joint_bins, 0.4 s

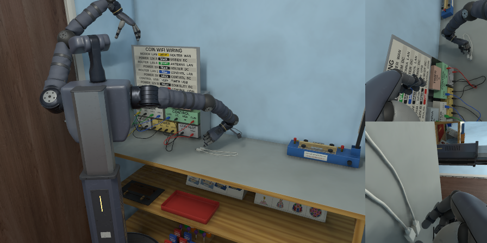R joints 62 64 -114 35 -23 102 -30, 379 -524 800, 38 60 -70, -85 53 0, 10, tips 16 29 124, 15 65 125, 6 43 74, -10 40 66, -21 40 60. L joints 143 -3 -85 43 -46 96 156, 423 -93 1450, 16 16 -97, -13 98 15, 96, tips 15 12 123, 21 -106 124, 4 -106 125, -13 -107 122, -28 -104 102. Torso joints 702. Base. Camera -1350 -373 1599, 94 -1 -35, -2 -100 -3

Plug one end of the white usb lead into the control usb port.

116 107 128 102 126 136 114 34 128 127 128 128 128 128 128 128 128 128 128 128 128 128 128 128 128 128 129 128 128 128 255 128 128 128 128 128 128 128 128 128 128 128 128 128 128 128 128 128 128 128
